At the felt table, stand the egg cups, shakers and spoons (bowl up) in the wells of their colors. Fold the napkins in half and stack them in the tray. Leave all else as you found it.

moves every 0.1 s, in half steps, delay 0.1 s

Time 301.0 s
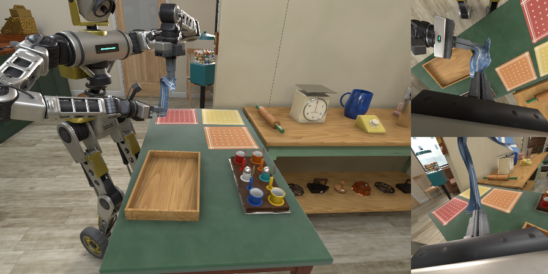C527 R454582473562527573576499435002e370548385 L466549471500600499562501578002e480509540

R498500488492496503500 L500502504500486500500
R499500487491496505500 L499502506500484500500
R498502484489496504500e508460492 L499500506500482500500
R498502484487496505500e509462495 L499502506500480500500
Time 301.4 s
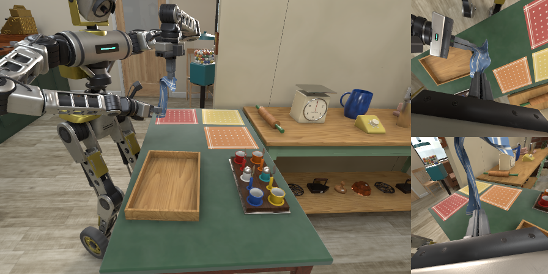C527 R454582471559533573578497438002e370542384 L466549472500600499553501585002e480509541

R499500482487496505500e508462497 L499502506500478500500
R499500482489494506500e508462497 L499502508500476500500
R500500480487494505500e509464500 L500502509500476500500
R498500480484494506500 L500502509500474500500
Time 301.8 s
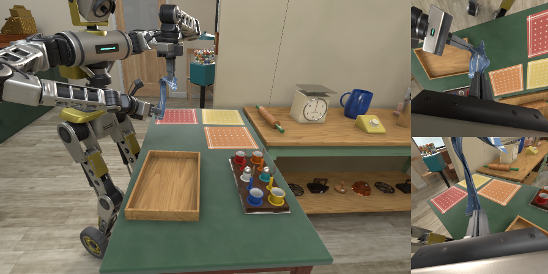C527 R454582467555542572581495441002e372534383 L466550473500600499538501593002e480508543

R498500480483492508500 L499502508500472500500
R499500478483492508500 L499502508500472500500
R499498478483494508500 L500502509500470500500
R501496478482492507500 L500502511500468500500
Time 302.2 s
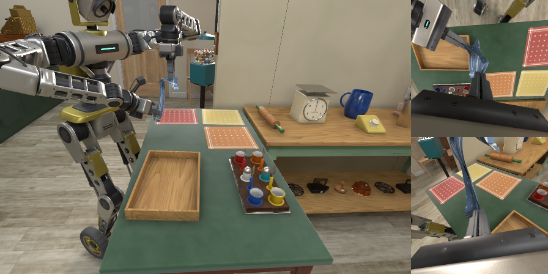C527 R453582462549553569584493446002e373527383 L466550475501600499518501598002e480508545

R501496478482492507500 L500502511500468500500e499490513
R501494478482492507500 L500502511502468501500
R501494477481492509500 L500502511502466501500
R502492479479492508500 L500504511500464500500
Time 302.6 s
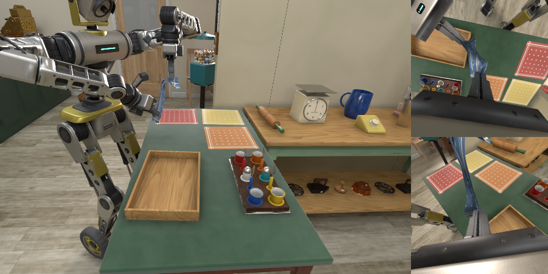C527 R453581457542565563587490452002e375521384 L466551477501600500494500600002e480507547

R503490482479492508500 L500504511500464500500
R503488482479492508500 L497502512500466500500
R505486483481490509500 L500502511500464500500
R505484483481490509500 L500502511500464500500
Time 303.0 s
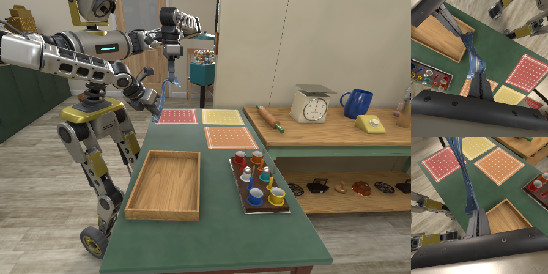C527 R454578453534577555591489459002e378514385 L465551480501600500468501595002e480506549

R506482485479492508500 L499504513500464500500
R506480487479492508500 L499504513500466500500e498490514
R507480488479492508500 L500502511499466502500
R507478490481490509500 L498502510499466502500
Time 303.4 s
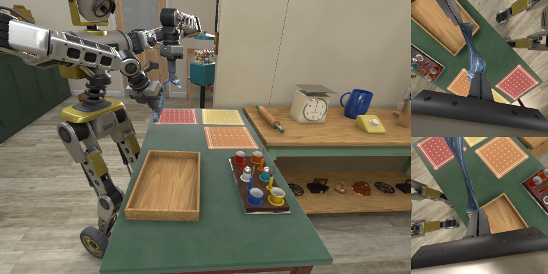C527 R455574450525586545594490467002e382508388 L465552482501600500444501583002e480505552

R506478492481490509500 L500502511500466500500
R508476492481492509500 L500502511500466500500
R507476494482492507500 L500502511500466500500
R506476496482492507500e521464527 L500504511500468500500
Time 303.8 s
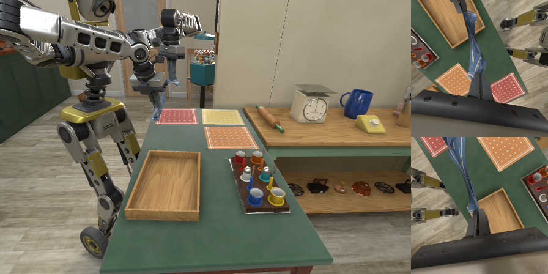C527 R457569448517593533596492474002e388502393 L465553484500600500425501566002e480505555

R506474496482492507500e523468527 L498504510500468500500
R511464496476490509500e532458538 L498504514502458501500
R505476504483492508500 L501502513500472500500
R501502503500500500500 L502498501500512500500
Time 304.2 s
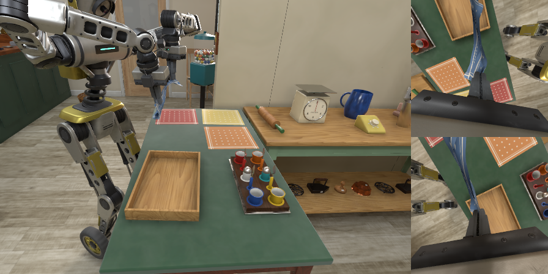C527 R458566447513596525597493478002e391496397 L465553486501600500412500547002e480504557

hold
L499500493
hold
hold
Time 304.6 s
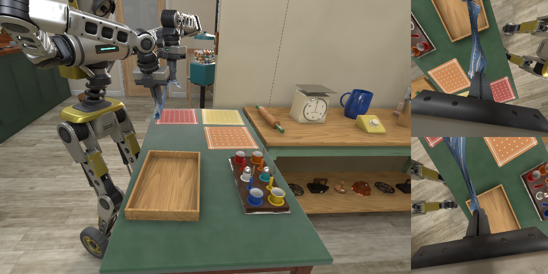C527 R458566447513596525597493478002e391497397 L465553486501600500416500554002e480505556

hold
hold
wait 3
R498488499 L500488500498500499528
R498476499 L500476500498500499540
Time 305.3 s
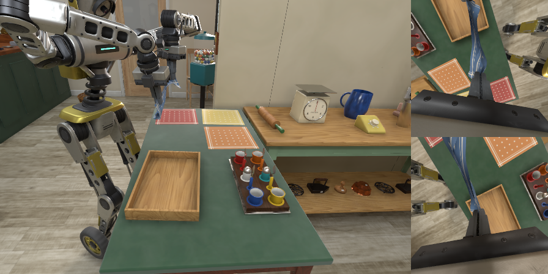C527 R458566447513596525597493478002e391497397 L465553486501600500416501554002e480505556

R500470500 L500470500500500500539
R500472500 L500472500
R500474500 L500472500
R500474500 L500474500
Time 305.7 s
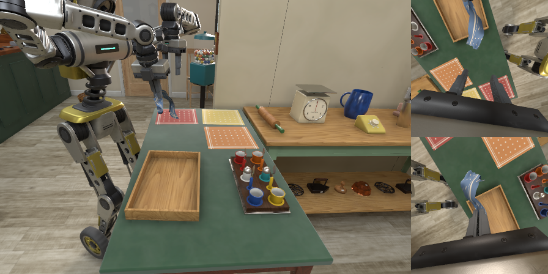C527 R458560447513596525597493478002e390495397 L465547486501600499416501554050e479502556

R500484500 L500484500
R500494500
hold
hold
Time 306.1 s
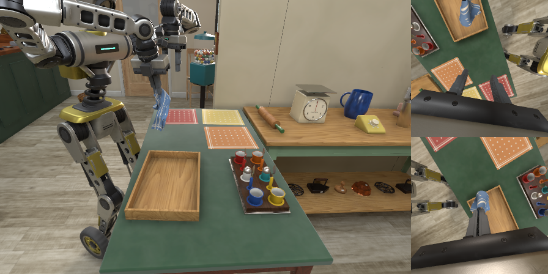C527 R458557447513596525597493478002e389494397 L465544486501600500416501554050e479501556

hold
hold
R500502500
hold
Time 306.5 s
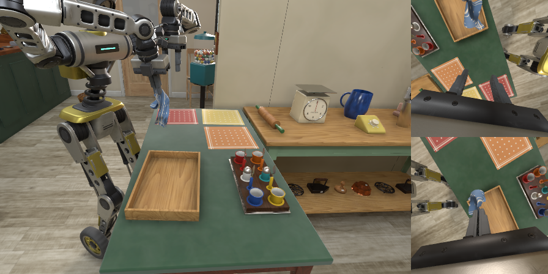C527 R458557447513596525597493478002e389494397 L465544486501600500416501554050e479501556

hold
hold
hold
R499498502496500500500 L499500506495498502500
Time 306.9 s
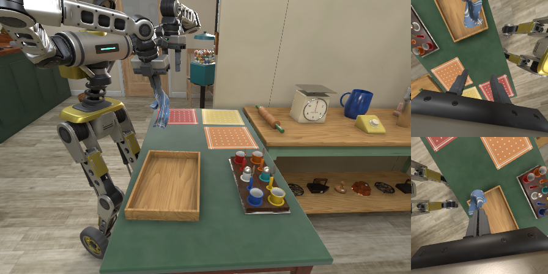C527 R458557447513596525597493478002e389494397 L465544486501600500416501554050e479501556

R501494503492500503500 L499502517489496506504
R503488508487498505500 L501504529482494507500
R507486509484498506500 L501506533478494510507
R507484509482498505500 L499506537476492511500e492526584
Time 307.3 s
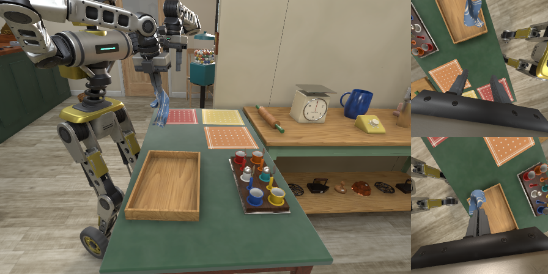C527 R458555448511598519598493479002e391492399 L465545490497599490414503551050e479504563

R507486509480498506500 L499506537476492511509
R505486509482500505500 L500506535476492511500
R505486509485500504500e518474534 L502510529476492511500
R503488508485500504500 L504520521476492511500
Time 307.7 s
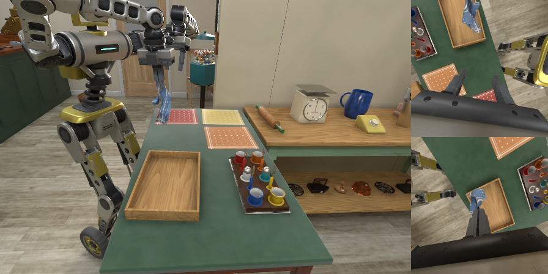C527 R460552450506600506598495481002e396487407 L465546498490595471411505545059e477510581

R503488508485498504500 L503530512474494510500
R506488507487498505500 L505538504474494510500
R506488507489498506500 L506542496476492511500
R502490505489498504500 L508544492476492511500
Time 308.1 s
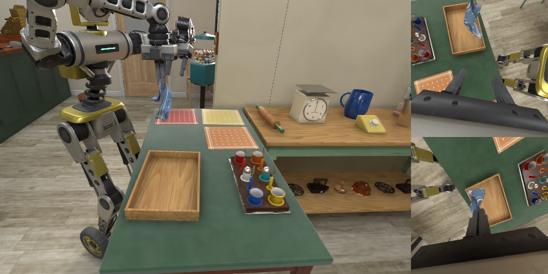C527 R460550452502600495598497482002e400483413 L466553500485587453408505540059e472519595

R502492505490500502500 L508546492476492511500
R505492504490500502500 L507546494474492510500
R505492504489498504500 L507546494474492510500
R502490505489498504500 L508546492475492513500
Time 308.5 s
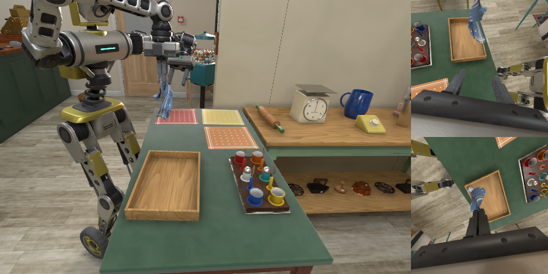C527 R461548453500599488598498482002e403481418 L467563498481575436406505533059e467527603

R502490505489500504500 L508544492475494513500
R502492505489500504500 L507544494474492510500
R505492504490500502500 L507544494474492509500
R505492504490498502500 L508540497479492508500
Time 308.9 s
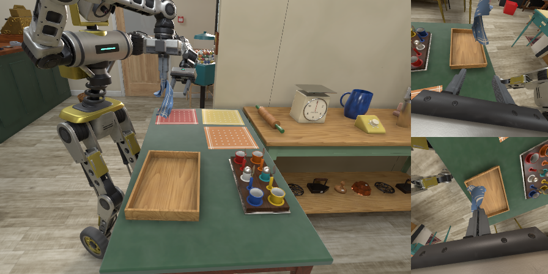C527 R462546454497598480599499483002e405479423 L469573496479559422404502527059e462532608

R503492503492498503500 L508532497482494507500
R501494503495500502500 L505524498486496507500
R499496502497500501500 L503518497491496505500
L501510498495498502500
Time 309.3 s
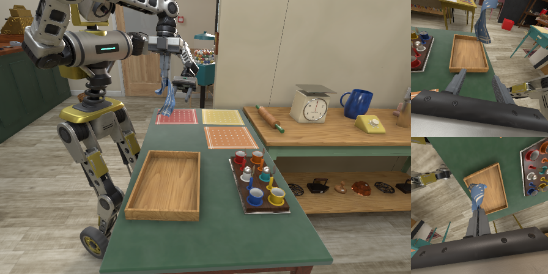C527 R462544455496597475599500483002e407479427 L470579496480548415403500523059e460536610

hold
hold
hold
hold
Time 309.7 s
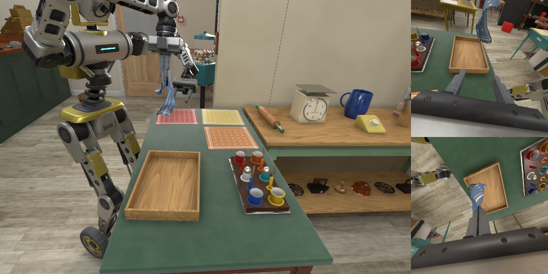C527 R462544455496597475599500484002e407479427 L470580496480547414403500523059e460537610

hold
hold
hold
hold
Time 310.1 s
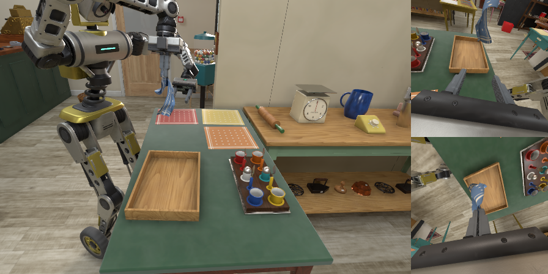C527 R462544455496597475599500484002e407479427 L470580496480547414403500523059e460537610

hold
hold
R503500499 L498496499506500501500
R504500495501498498500 L497494501513498499495
R505502493504496495500 L497490503520496498500
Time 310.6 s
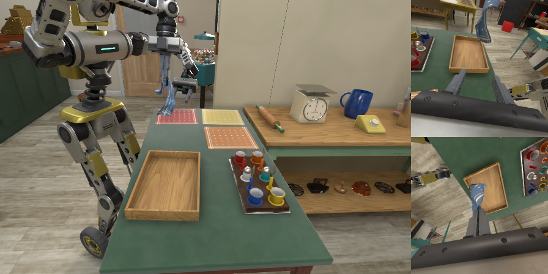C527 R462544455496597475599500484002e407479427 L470580496480548415403499523059e460537610

R506502492507494494500 L495490507526496496496e510478491
R507502490507494494500 L497488507530494496500e515476487
R507502490507494494500 L498486506530494496496e519480482
R508500491507494494500 L497486507529494498500e520482480
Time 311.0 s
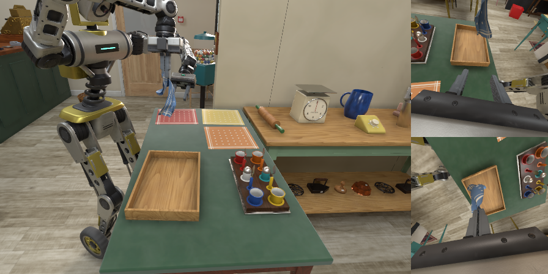C527 R464545453500598479599497487002e405479424 L469578497484563424402498519050e462532608

R508500491507494494500 L497486507531494498496
R507500490507494494500 L497486507532494496500
R506502492506494496500 L496486505530494496497
R507502490506494496500 L496486500529494498500
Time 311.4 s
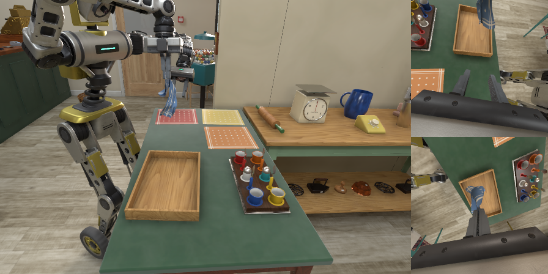C527 R465545451505599484599493491002e403480420 L469574498489579440401497514042e467528603

R508502491507494494500 L495486496529494498500
R507502490507496494500 L493486491530494496500
R507500490507496494500 L492486488530494496495
R506500492507494494500 L492486488530494496500
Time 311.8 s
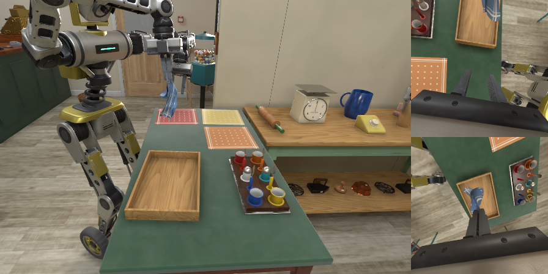C527 R467545449509599488599490494002e402482416 L468572498493590456401497509039e474524593

R506500492507494494500 L492486488532494496500
R507502490507494494500 L490486487532494496500e522460424
R508502491507494494500 L490484487529494498497
R506502492506494496500 L492486488525494498500
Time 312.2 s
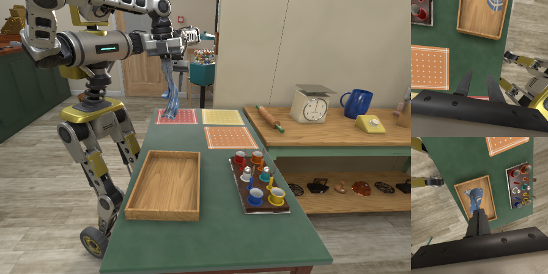C527 R468545447514599495599486498002e399484412 L466568495498598481400498504034e480516577

R505500493506496496500 L495488491522496499500
R504500495 L496492494518498499500
R503500497501498498500 L496494494512498498500
R503500499501498498500
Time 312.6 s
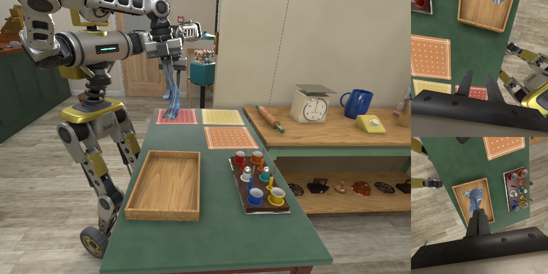C527 R469546445517599499599483500002e398486409 L465566493499600497400499500031e481511565

L498500499503500499500
hold
L500500500
hold
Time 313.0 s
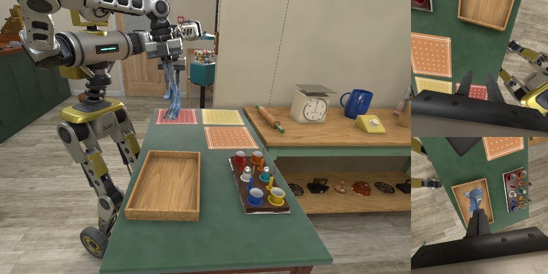C527 R470545445517598500598483501002e398486409 L464565492500600500400500500031e481510563

R500502500 L502502501
R500512500e498506504 L500512500e499510502
R500526500e498520504 L500526500e499526502
R500538500e499536502 L500538500e499538502
R501548498e501544498 L500548500e501546503
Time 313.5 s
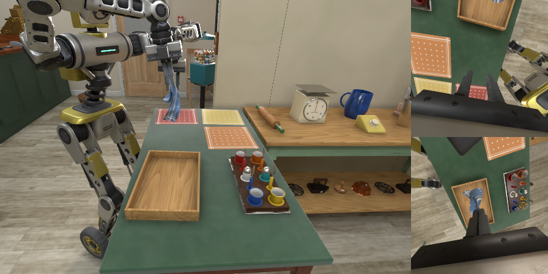C527 R470549445517599500599483501002e398488409 L464568493500600500400500500031e481513563

R501552498e501546498 L500552500e502548501
R500550500e501546498 L500550500e502546501
R499544502e500544500 L500544500e499544502
R500542500e500544500 L500544500e499544502
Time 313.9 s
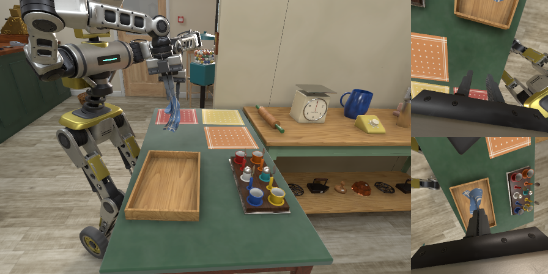C527 R470559445517599500598483501002e398498409 L464579493500600500400500500031e481523563

R500542500e500544500 L500542500e499544502
R500544500e500544500 L500542500e500544500
R500544500e500544500 L500542500e500544500
R500544500e500544500 L500544500e500544500
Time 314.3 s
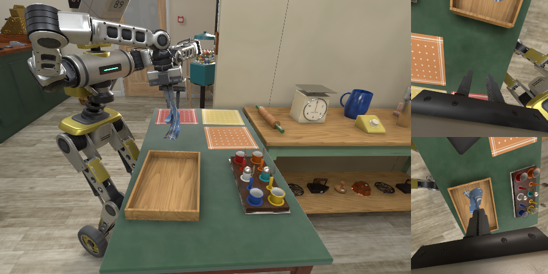C527 R470569445517598500598483501002e398507409 L464588493500600500400500500031e481532563

R500544500e500544500 L500544500e500544500
R500540500e500542500 L500542500e500542500
R500532500e497538501 L500532500e499536502
R500520500e497528501 L500520500e497526501
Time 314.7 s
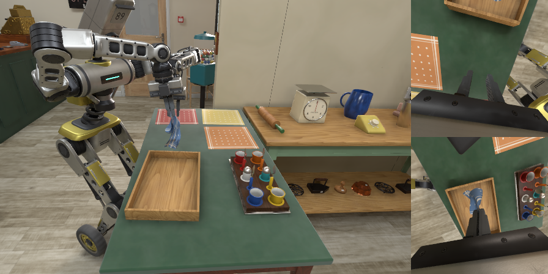C527 R470578445517599500599483501002e398517409 L464598493500600500400500500031e481542563

hold
hold
R500500500 L500500500
hold
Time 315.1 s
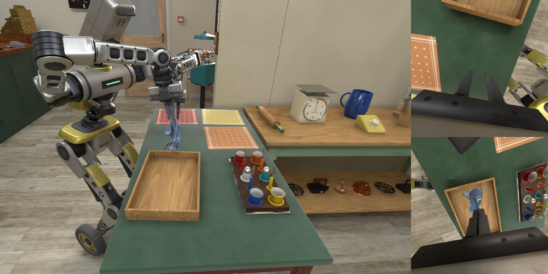C527 R470580445517598500598483501002e398520409 L464600493500600500400500500031e481545563

hold
hold
hold
hold
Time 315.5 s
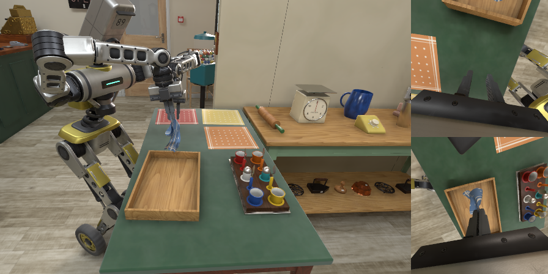C527 R470580445517599500598483501002e398520409 L464600493500600500400500500031e481545563

hold
hold
R499508502
R498516504501500498500
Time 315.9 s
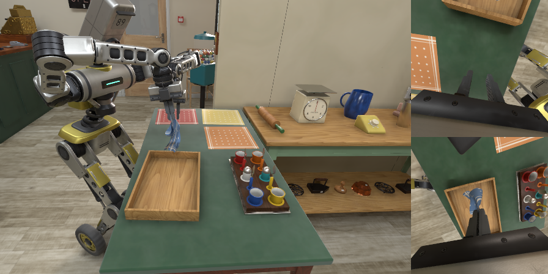C527 R470581445517598500598483501002e398520409 L464600493500600500400500500031e481545563

R497524503502500496500
R497530503500500496500
R497534503500500496500
R496534500501500494500
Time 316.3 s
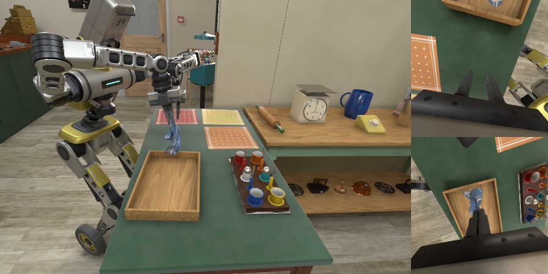C527 R469586446520598500598480501002e398521408 L464600493500600500400500500031e481545563

R494532493501500494500
R494530484501500494500
R494524478501500494500
R495518472501500492500
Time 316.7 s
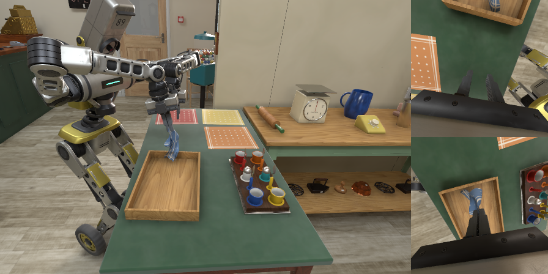C527 R468593444524597500597476501002e396524405 L464600493500600500400500500031e481545563

R494514469501500494500
R495514467499500493500e476506481
R496516468499500493500e479506484
R496516470501500494500e479508482
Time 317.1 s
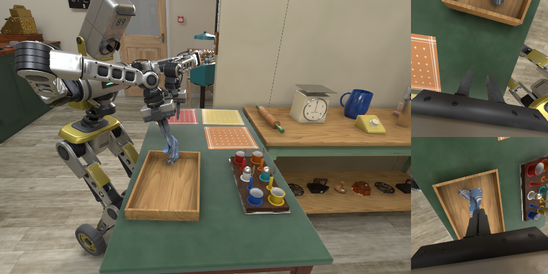C527 R467596437530596500596470501002e392526400 L464600493500600500400500500031e481545563

R496518470501500494500
R496518470499500493500
R496520470501500494500
R498520471501500494500
